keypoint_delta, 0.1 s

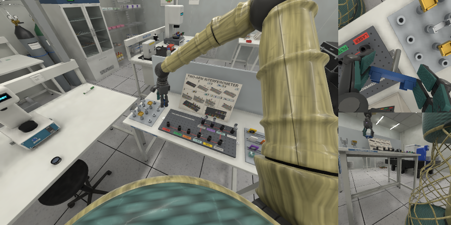R -49 518 627, -4 100 -1, -34 -1 94, 79. Base. Camera 1557, 0 71 71, 100 0 0

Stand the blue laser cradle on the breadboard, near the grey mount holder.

R493499476533499524519500497 B500500500
